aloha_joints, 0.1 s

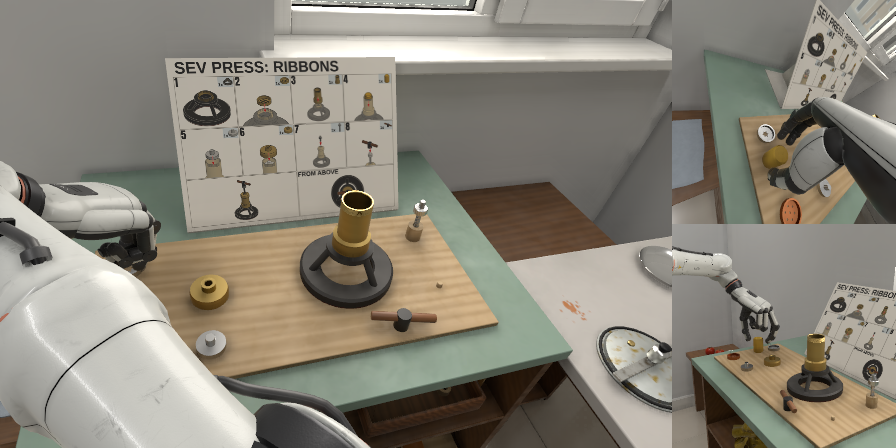R joints -25 71 26 -66 94 58, 843 218 70, -1 0 -100, 56 -83 0, 58, tips 21 27 177, 33 106 178, 8 106 178, -14 57 94, -30 56 84. Torso joints 456. Camera 343 163 559, 64 -40 -65, -46 -88 10
[-0.428, 1.238, 0.456, -1.144, 1.648, 1.009, 0.43, 0.021, 0.027, 0.177, 0.033, 0.106, 0.178, 0.008, 0.106, 0.178, -0.014, 0.057, 0.094, -0.030, 0.056, 0.084, 0.456]

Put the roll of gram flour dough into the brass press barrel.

[-0.430, 1.232, 0.472, -1.141, 1.636, 1.022, 0.43, 0.020, 0.026, 0.177, 0.033, 0.106, 0.178, 0.008, 0.106, 0.178, -0.014, 0.057, 0.093, -0.030, 0.056, 0.084, 0.456]
